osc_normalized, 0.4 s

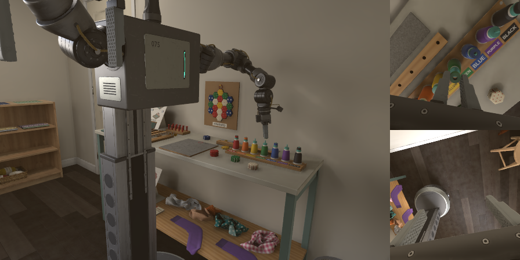R 426 -467 1250, 0 0 -100, 0 -100 0, 110. L 266 595 930, 12 7 -99, 50 -86 0, 19. Base. Camera 721 -604 1226, -60 77 -22, 79 62 2

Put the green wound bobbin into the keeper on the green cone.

[0.000, 0.000, 0.000, 0.000, 0.000, 0.000, -1.00, -0.003, -0.008, -0.141, 0.000, 0.000, 0.000, 0.76, 0.000, 0.000, 0.000]
